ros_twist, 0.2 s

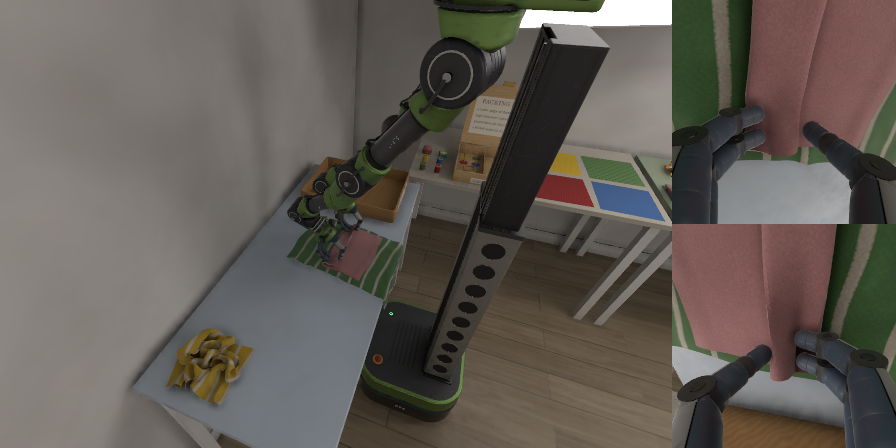R 378 -99 835, -27 0 -96, 96 -1 -27, 21, tips 0 -20 145, 12 18 146, -12 18 147. L 392 87 834, -26 0 -96, -96 0 26, 34, tips 0 26 145, 12 -26 146, -12 -24 146. Base. Camera 74 888 1760, 27 -70 -66, -93 -36 0

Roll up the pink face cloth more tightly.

right_twist: {linear: {x: -0.015, y: -0.001, z: 0.003}, angular: {x: 0.00, y: 0.00, z: 0.00}}
right_gripper: {position: 0.035}
right_thumb: {thumb_x: 0.000, thumb_y: -0.014, thumb_z: 0.000}
right_index: {index_x: 0.000, index_y: 0.010, index_z: 0.000}
right_middle: {middle_x: 0.000, middle_y: 0.013, middle_z: 0.000}
left_twist: {linear: {x: -0.009, y: -0.001, z: 0.003}, angular: {x: 0.00, y: 0.00, z: 0.00}}
left_gripper: {position: 0.037}
left_thumb: {thumb_x: 0.000, thumb_y: 0.000, thumb_z: 0.000}
left_index: {index_x: 0.000, index_y: 0.000, index_z: 0.000}
left_middle: {middle_x: 0.000, middle_y: 0.000, middle_z: 0.000}
cmd_vel: {linear: {x: 0.000, y: 0.000}, angular: {z: 0.00}}
